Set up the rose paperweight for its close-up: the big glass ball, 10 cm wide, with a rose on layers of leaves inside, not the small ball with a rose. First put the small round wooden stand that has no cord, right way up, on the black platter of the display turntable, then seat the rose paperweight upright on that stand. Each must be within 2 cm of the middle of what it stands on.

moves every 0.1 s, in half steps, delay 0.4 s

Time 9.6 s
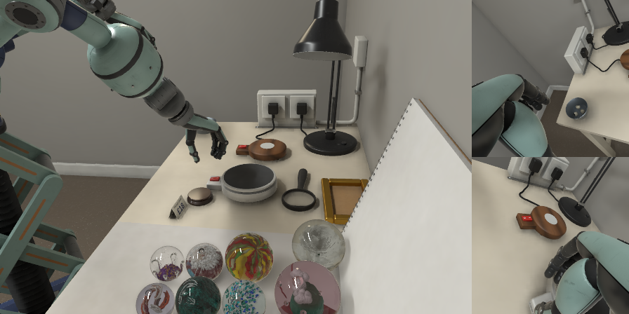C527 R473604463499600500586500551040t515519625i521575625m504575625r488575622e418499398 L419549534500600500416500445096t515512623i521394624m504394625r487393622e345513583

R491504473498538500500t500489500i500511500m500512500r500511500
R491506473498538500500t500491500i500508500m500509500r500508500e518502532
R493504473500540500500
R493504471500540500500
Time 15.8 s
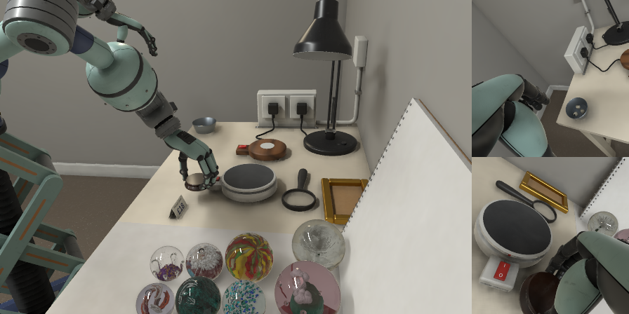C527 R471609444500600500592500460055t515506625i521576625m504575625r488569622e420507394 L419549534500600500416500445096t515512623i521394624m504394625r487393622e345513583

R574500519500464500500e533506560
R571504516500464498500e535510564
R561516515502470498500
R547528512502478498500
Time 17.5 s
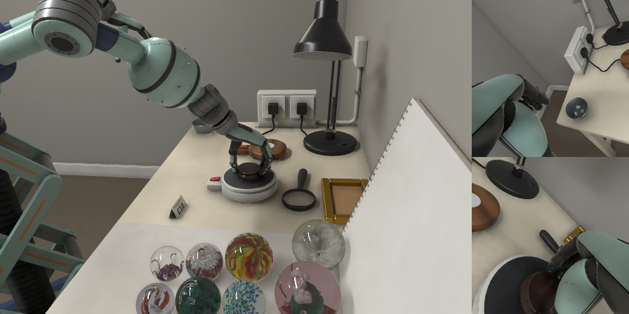C527 R503609453500600500599500515054t515507625i522576626m504575626r488568622e426511405 L419549534500600500416500445096t515512623i521394624m504394625r487393622e345513583

R494498497
L498500500
Rt502516499i499491498m500493498
hold
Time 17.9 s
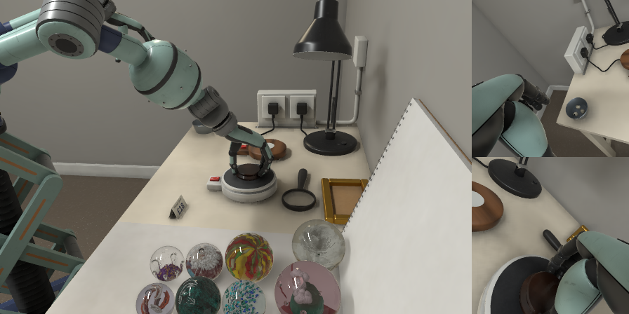C527 R503611455500600500599500515054t515506624i522575626m504575626r488568622e426511406 L419549534500600500416500445096t515512623i521394624m504394625r487393622e345513583

L496498498
hold
Rt500515500i499492499
Rt500506501i499505499m500500499r500502500
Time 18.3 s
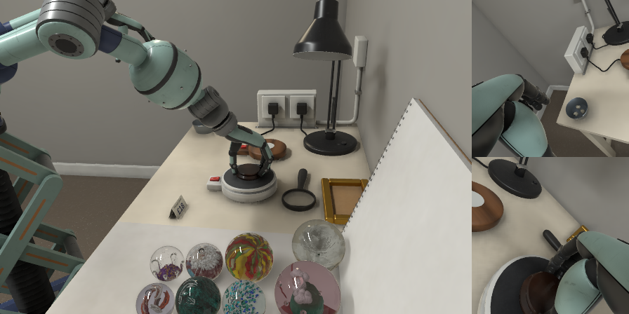C527 R503611455500600500599500515054t515506624i522575626m504575626r488568622e426511406 L419549534500600500416500445096t515512623i521394624m504394625r487393622e345513583

Rt501488500i500527496m500519498r500511501
Rt500468491i500546487m500539492r499533498
Rt501459484i501545484m500547486r500551488
Rt499471485i500528486r500547484
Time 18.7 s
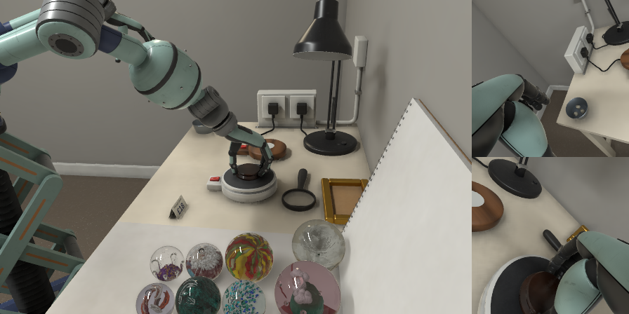C527 R503611455500600500599500515054t516506624i521575625m504575626r488568622e426511406 L419549534500600500416500445096t515512623i521394624m504394625r487393622e345513583

Rt496485488i500512492
Rt498494493i500505496m500509494
Rr500506496
R495494495t501504504i500498502m500498502r500498502
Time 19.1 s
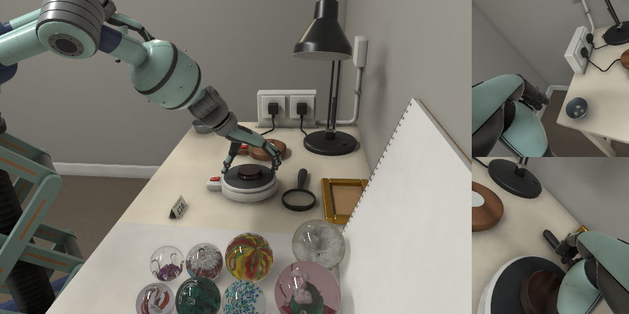C527 R503611455500600500599500515096t517473615i521622613m504617616r487609617e426511406 L419549534500600500416500445096t515512623i521394624m504394625r487393622e345513583

R495484493t500509508i500493506m500492507r500493506
R495468489t500511509i500490508m500488509r500489509
R498448484498498498500t500511507i500489509m500488509r500489508
R499430478496494496500i500489508m500489507
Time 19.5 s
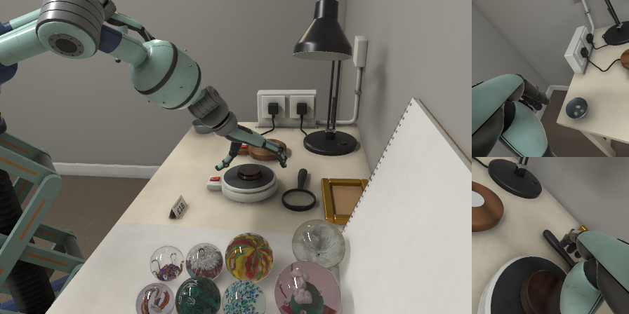C527 R503611455500600500599500515096t515464606i521630607m504630609r487629606e426511406 L419549534500600500416500445096t515512623i521394624m504394625r487393622e345513583

R500416466495486489500m500496503r500494503
R504414450492480485500t500503502i500495503m500497502r500496503
R508420434490476483500t500504502i500497502r500497502
R511432423488476482500t500499500i500497501m500498501e474492463
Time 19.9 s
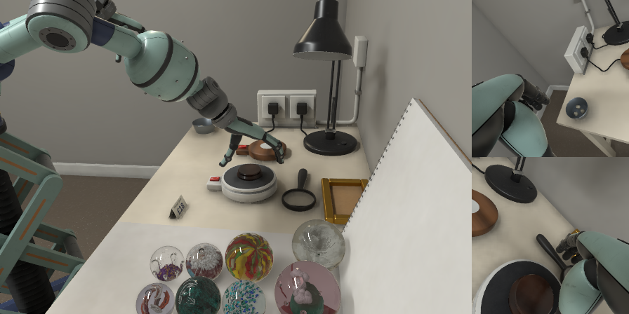C527 R503603452501600499599499516096t515476616i521619616m504616619r488617616e424508404 L419549534500600500416500445096t515512623i521394624m504394625r487393622e345513583

R512442413488476482500t500494496i500499500m500499500e476500463
R513448409488474482500t500499499i500499500
R511450407488474482500i500503499m500501499
R511450403488474482500t500508503i500499500m500500499
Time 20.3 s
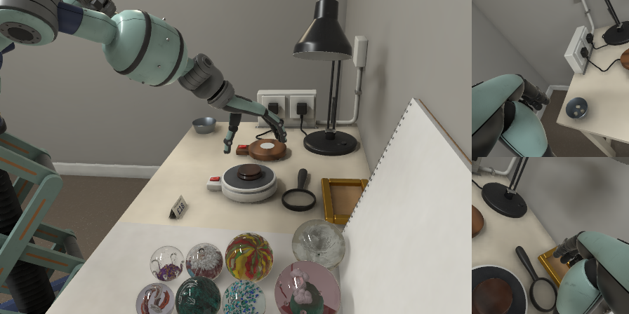C527 R506586442512599495595490531096t515482620i521612621m504612622r488612619e417503392 L419549534500600500416500445096t515512623i521394624m504394625r487393622e345513583

R511448403488474482500t500512504i500496501m500498500e481544457
R509448402486476482500t500513504i500494502m500497501e481554459
R507448404486476482500t500496499i500504499m500502500e484560466
R505450406488474482500t500493499i500505499e493558477
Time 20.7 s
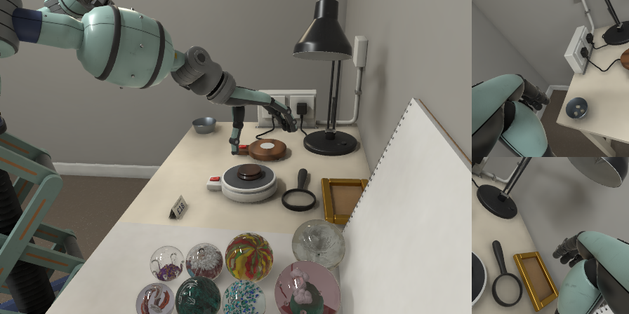C527 R510576423526596490585482549096t515480618i521612621m504612622r488612619e408506378 L419549534500600500416500445096t515512623i521394624m504394625r487393622e345513583

R505452410488474484500t500497500i500502499m500501500e499546490
R502456418487478486500t500498499i500499500m500501500e510526501
R496464429491482489500m500499501e512528503
R463580451500486520500t500497499e517566506
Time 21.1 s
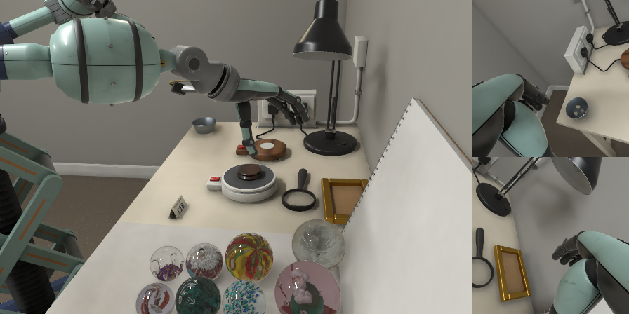C527 R515566404539591489573477564096t515487621i521610621m504611622r488612619e401518366 L419549534500600500416500445096t515512623i521394624m504394625r487393622e345513583

R471570452494494515500t500499500e517552508 Le502502502
R501444460496500483500e509506507
R506386485501500472500e502472502
Re504466504 Le506514499
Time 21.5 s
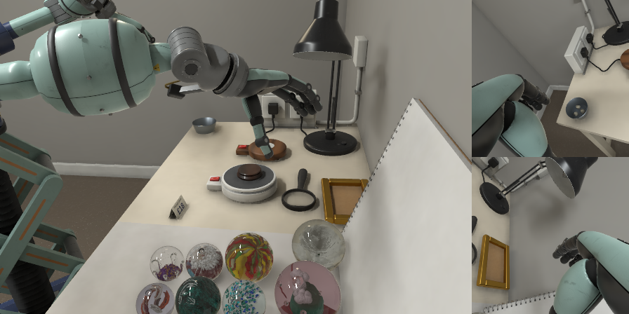C527 R519558389548587490560475576096t515483620i521611621m504612622r488612619e400526363 L419549534500600500416500445096t515512623i521394624m504394625r487393622e345513583

hold
hold
R486500496
R482506498e504484504 L498506498e504516500
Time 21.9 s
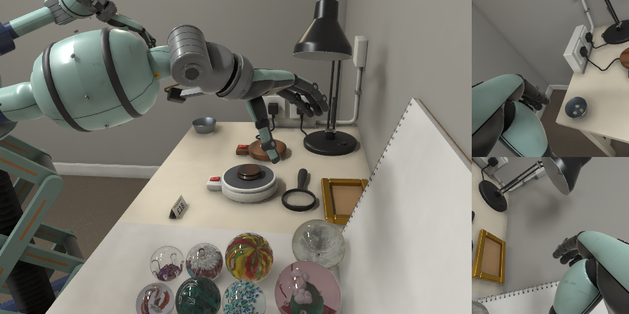C527 R520556384550586490558474577096t515483620i521611621m504611623r488612619e402534364 L419549534500600500416500445096t515512623i521394624m504394625r487393622e345513583

R480514500e504496504 L494518499e504528500
R480528500e504510504 L494532499e504542500
R482544498e504522504 L498542498e504552500
R484554498e504528502 L500552498e504560500
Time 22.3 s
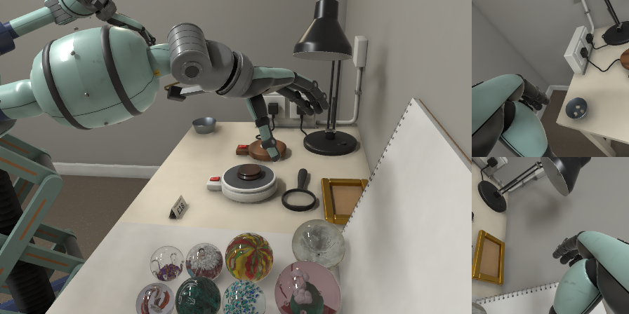C527 R521556384551586490558474577096t515483620i521611621m504611623r488612619e402533364 L420549534500600500416500445096t515512623i521394624m504394625r487393622e345513583

R482550498e504528502 L498550498e504558500
R480540500e504524502 L496544498e504554500
R480532498e504520504 L496534498e504548498
R482540498e504522502 L496538498e504552500
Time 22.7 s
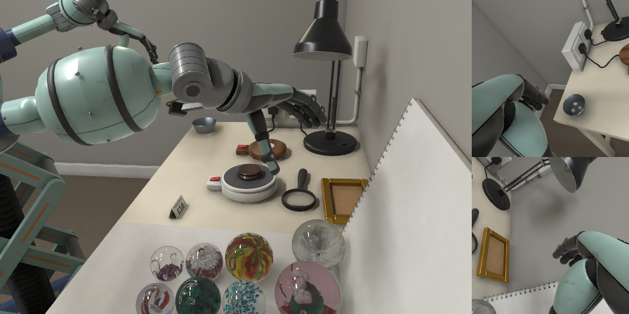C527 R520563384551586490558474577096t515483620i521611621m504611623r488612619e402539364 L419557534500600500416500445096t515512623i521394624m504394625r487393622e345519583

R482538498e504518504 L498536498e504548500
R484534500e504516504 L498536500e502546500
R482536500e504520504 L498538500e502550498
R482546500e502528502 L496544500e504556500
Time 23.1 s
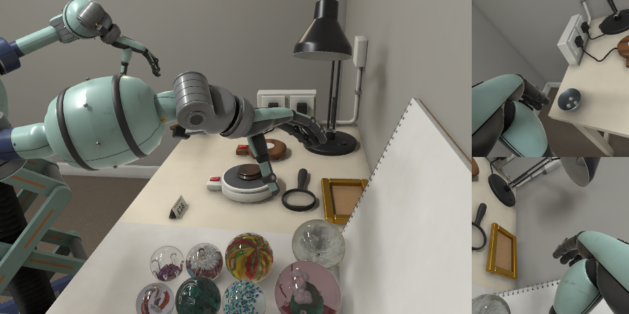C527 R520572384551585490558474577096t515483620i521611621m504611623r488612619e402548364 L419566534500600500416501445096t515512623i521394624m504394625r487393622e345529584

R484538498e502522502 L498540498e504550500
R484534498e504516504 L498534498e504544498
R482534500e504516504 L498534498e502546498
R482542500e502522502 L496542498e504554498
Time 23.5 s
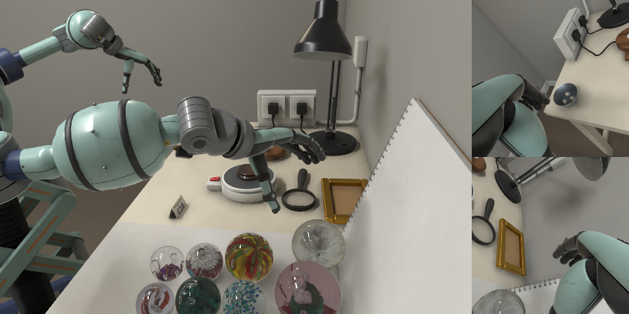C527 R520581384551586490558474577096t515483620i521611621m504611623r488612619e402557364 L419575534500600500416500445096t515512623i521394624m504394625r487393622e345537584

R484542498e502524502 L496542498e504554500
R484536498e504520504 L498536498e504548500
R482524498e504512504 L498522500e502538498
Re504498504 L498510500e502526498
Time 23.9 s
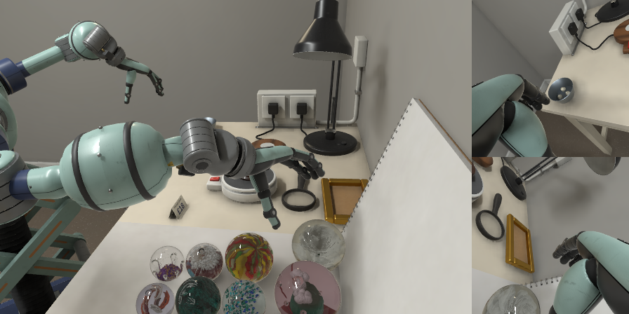C527 R520589384551586490558474577096t515483620i521611621m504611623r488612619e402565364 L419583534500600500416500445096t515512623i521394624m504394625r487393622e345545583

R484498498 L496500498
hold
hold
hold
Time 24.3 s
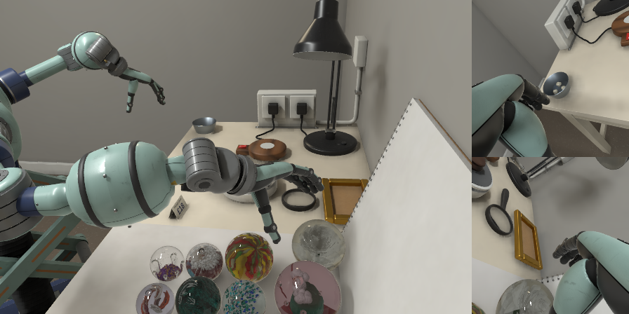C527 R520596384551585490558474577096t515483620i521611621m504611623r488612619e402572364 L419590534500600500416500445096t515512623i521394624m504394625r487393622e345554583

R490510497498502500500
R496520496496502498500
R503530492494504497500
R507534491494504497500
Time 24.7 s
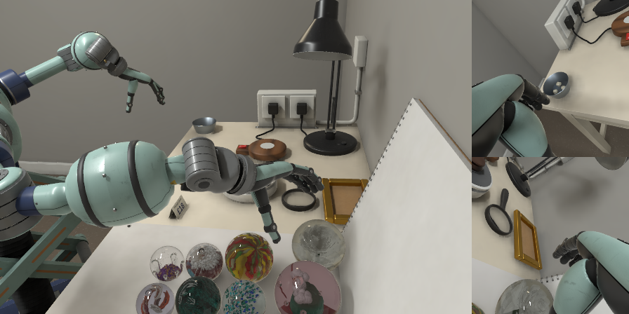C527 R520596384551585490558474577096t515483620i521611621m504611623r488612619e402572364 L419590534500600500416500445096t515512623i521394624m504394625r487393622e345554583

R509534491496504498500
R509534491
R511532491500502498500
R513532491
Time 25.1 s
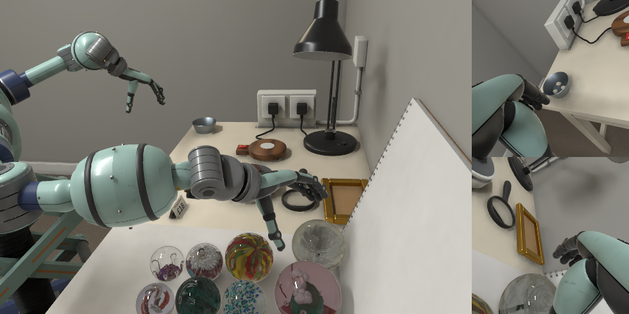C527 R523601383551585487560476577096t515483620i521611621m504611623r488612619e402570365 L419590534500600500416500445096t515512623i521394624m504394625r487393622e345554583

R511528493
R509526495498500498500
R505520495
R502514496
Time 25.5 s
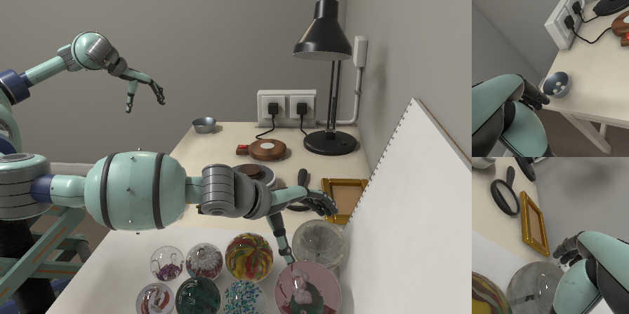C527 R527609381552584485560476576096t515483620i521611621m504611623r488612619e406567369 L419590534500600500416500445096t515512623i521394624m504394625r487393622e345554583

hold
hold
hold
Rt500503502i500499501m500496502r500496502
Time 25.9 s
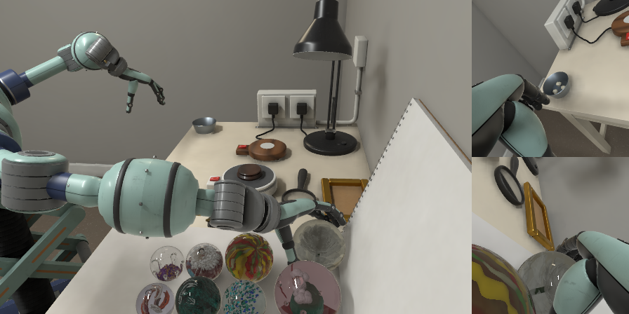C527 R531614380553584485560476576096t515483620i521611621m504611623r488612619e411568373 L419590534500600500416500445096t515512623i521394624m504394625r487393622e345554583

Rt500505503i500497502m500495503r500495503
Rm500495502r500495502
Rt500506502i500497502m500495501r500495501
Rt500505501i500501499m500495500r500495500
Rt500504501m500495500r500495500
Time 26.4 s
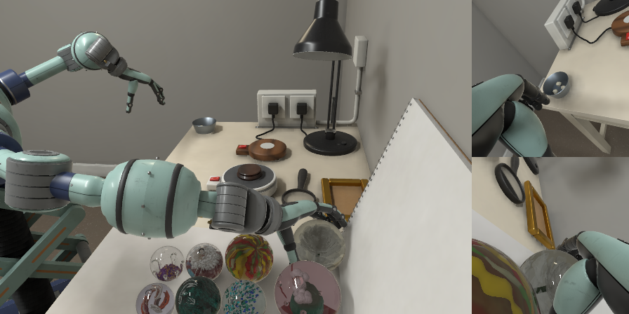C527 R531615380553584485560476576096t515483621i521611621m504611623r488611619e412568374 L419590534500600500416500445096t515512623i521394624m504394625r487393622e345554583

Rt500497499m500499500r500495500
Rt500513503i500489504m500495501r500498500
Rt501532503i499479506m500489501
Rt502548500i499472506m500484501
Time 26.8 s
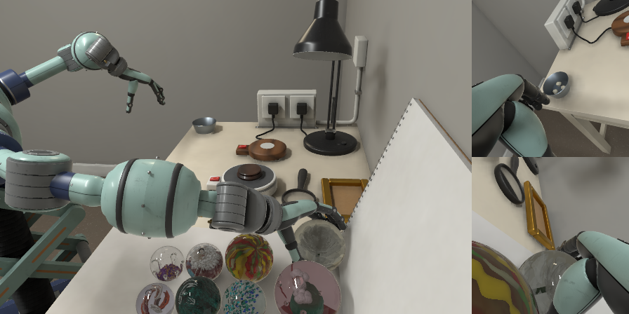C527 R532615381553584485560476576096t515489623i521610622m504604625r488604621e412568374 L419590534500600500416500445096t515512623i521394624m504394625r487393622e345554583

Rm500484501
Rt501545499i499469506m500479500r500498500
Rr500496500
R494494499i499468506
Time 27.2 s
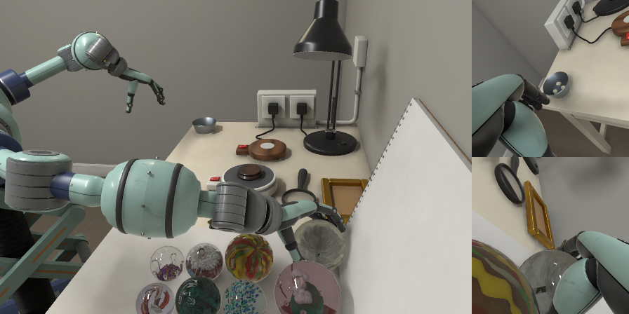C527 R531615380553584485560476576096t515493624i521607623m504603625r488600621e412568374 L419590534500600500416500445096t515512623i521394624m504394625r487393622e345554583

Rt501546499m501480499r500493501
R492492497
R492488497
R492486499
R492480499
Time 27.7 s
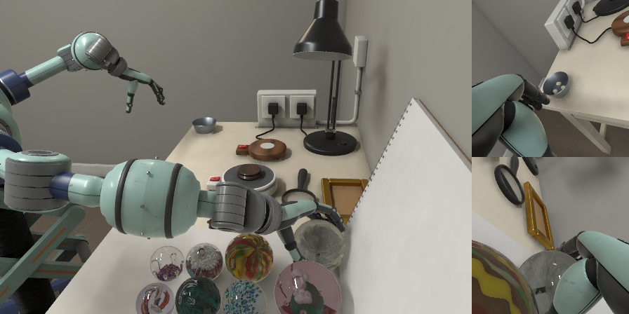C527 R531615381553584486560475576095t516495625i522608623m503602626r488598621e411568374 L419590534500600500416500445096t515512623i521394624m504394625r487393622e345554583

R492474499
R492468501t498548499m501482499
R491460505
R489462505t497549499i497470505m501483499r501497500
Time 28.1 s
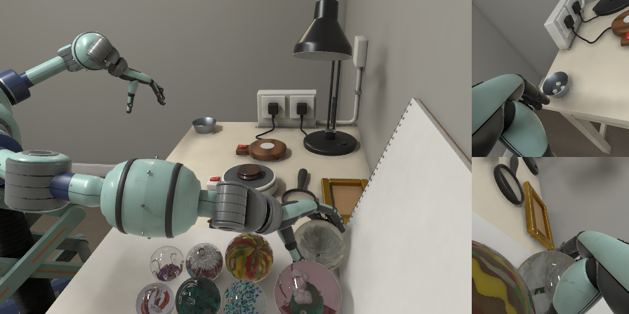C527 R531614380553584485560476576095t517494625i522607624m504601626r487597622e411568374 L419590534500600500416500445096t515512623i521394624m504394625r487393622e345554583

R488466503
hold
hold
hold
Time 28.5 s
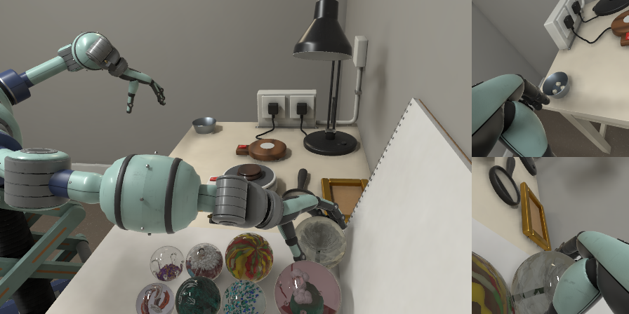C527 R532611380553584485560476576095t517493624i523606624m504601626r487596622e411567374 L420590534500600500416500445096t515512623i521394624m504394625r487393622e345554583

hold
hold
R487484505t496549499i497471505r501496500
R487482507
hold
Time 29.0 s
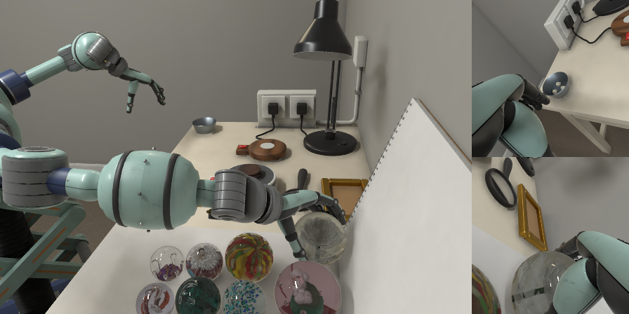C527 R532609380553584485560476576095t517493624i522606624m505601626r488596622e411566374 L420590534500600500416500445096t515512623i521394624m504394625r487393622e345554583

hold
Rr501497500
hold
hold
Re513504514
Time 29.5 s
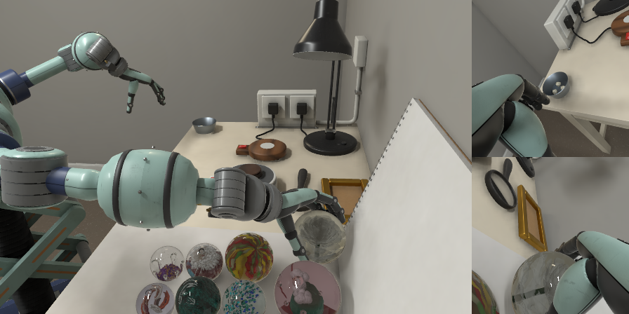C527 R531609381553584485560476576095t515493624i522606624m505601626r488596622e411566374 L420590534500600500416500445096t515512623i521394624m504394625r487393622e345554583

hold
Re515506512
R490476503
R487466505
R487450509
R484438512t498549499i497472505
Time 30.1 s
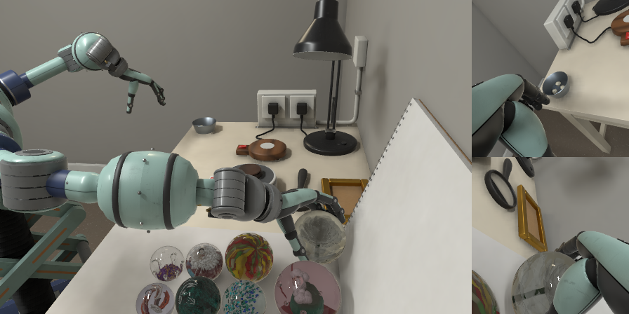C527 R531609380553584485560476576095t515493624i522606624m505601626r488596622e410567373 L420590534500600500416500445096t515512623i521394624m504394625r487393622e345555583

R481428524
R475426539
R467434561500500500500e494484497
R459450578e491490493
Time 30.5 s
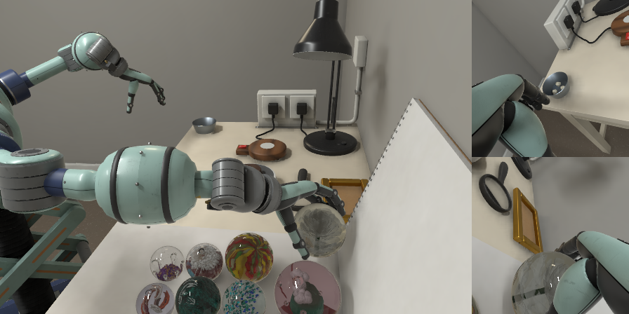C527 R531604381553584485560476576095t515493624i522606624m505601626r488596622e410567373 L420590534500600500416500445096t515512623i521394624m504394625r487393622e345554583

R453468589e491490493
R453478593
R453484593
R453486591
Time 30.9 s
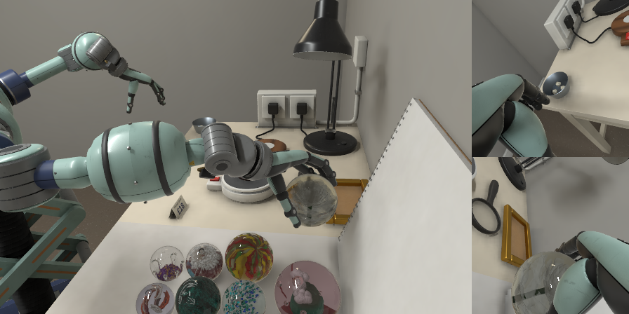C527 R528592391552584485560476576095t515493624i522606624m504601626r488596622e407564370 L420590534500600500416500445096t515512623i521394624m504394625r487393622e345554583

R453486591t499549499i497473505
R455486591
R455486593
R455488593
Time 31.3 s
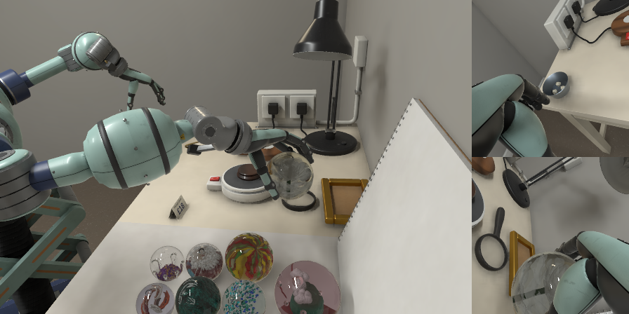C527 R520590410553584484561476576095t515493624i522606624m504601626r488596622e404565367 L420590534500600500416500445096t515512623i521394624m504394625r487393622e345554583

R457488592
R457488588
R461494578
R464500568
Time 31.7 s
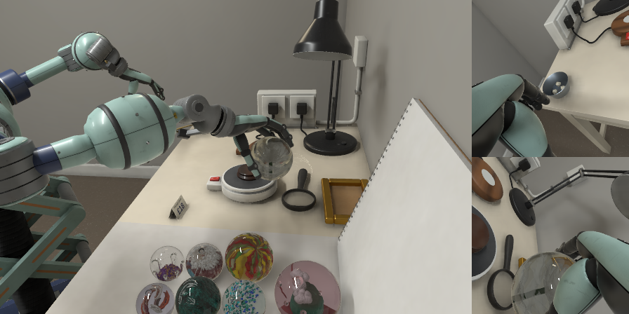C527 R512590429553584485560476576095t515493624i522606624m504601626r488596622e404560368 L420590534500600500416500445096t515512623i521394624m504394625r487393622e345554583

R472510551
R478518536
R486520518
R489514507
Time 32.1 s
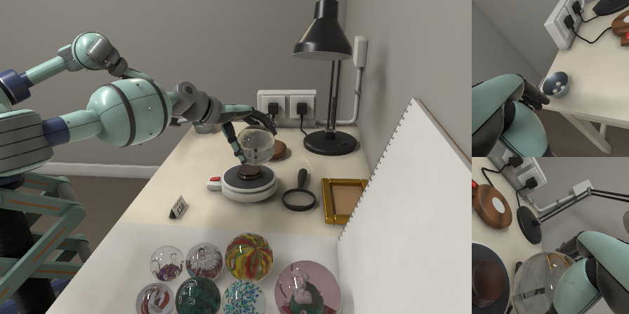C527 R505591447553584485560476576095t515493624i522606624m504601626r488596622e406551374 L419590534500600500416500445096t515512623i521394624m504394625r487393622e345554583

R492502499500502498500i497474505r502496501
R492494497
hold
hold
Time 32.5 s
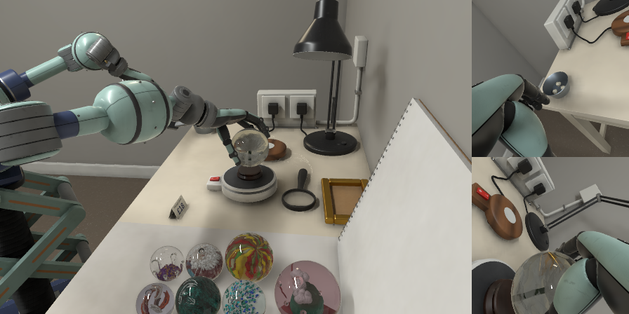C527 R503596455552584485560476576095t515493624i522606624m505601626r488596622e409548378 L420590534500600500416500445096t515512623i521394624m504394625r487393622e345554583

hold
hold
R493488493
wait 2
R492488497
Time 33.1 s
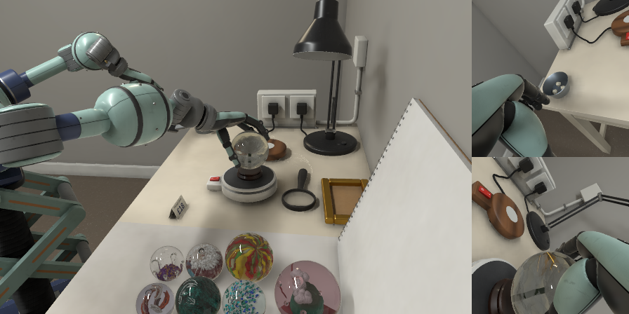C527 R502598455553584485561476576095t515493624i521606624m505601626r488596622e409549378 L420590534500600500416500445096t515512623i521394624m504394625r487393622e345554583

hold
hold
R492492497t500549499i497475505m500483499
R491496495
